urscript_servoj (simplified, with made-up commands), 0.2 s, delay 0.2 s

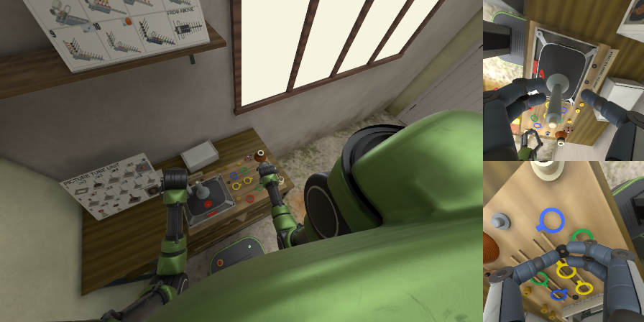R joints 16 -10 92 -13 -44 -160, 437 -343 877, 0 -1 -100, -87 50 -1, 9, tips 0 -14 129, 12 13 131, -12 11 131. L joints -24 -1 116 -22 -81 -148, 480 86 1071, 0 0 -100, 98 20 0, 48, tips 0 33 132, 12 -33 135, -12 -31 132. Torso joints 817. Base. Camera 94 -30 1808, 47 -23 -85, -43 -90 0
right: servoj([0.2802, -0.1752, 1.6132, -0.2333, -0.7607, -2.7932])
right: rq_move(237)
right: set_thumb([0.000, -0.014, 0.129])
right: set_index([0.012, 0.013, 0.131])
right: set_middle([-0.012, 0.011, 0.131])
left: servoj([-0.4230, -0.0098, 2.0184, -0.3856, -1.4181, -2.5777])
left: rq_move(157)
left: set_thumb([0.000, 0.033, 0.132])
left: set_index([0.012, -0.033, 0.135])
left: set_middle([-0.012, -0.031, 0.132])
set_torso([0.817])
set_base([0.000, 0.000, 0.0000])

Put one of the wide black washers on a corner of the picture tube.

right: servoj([-0.0026, -0.3062, 1.8011, -0.2073, -0.8167, -2.8171])
right: rq_move(255)
right: set_thumb([0.000, -0.010, 0.128])
right: set_index([0.012, 0.009, 0.129])
right: set_middle([-0.012, 0.008, 0.129])
left: rq_move(205)
left: set_thumb([0.000, 0.022, 0.130])
left: set_index([0.012, -0.021, 0.130])
left: set_middle([-0.012, -0.021, 0.131])
set_base([0.000, 0.000, -0.0001])
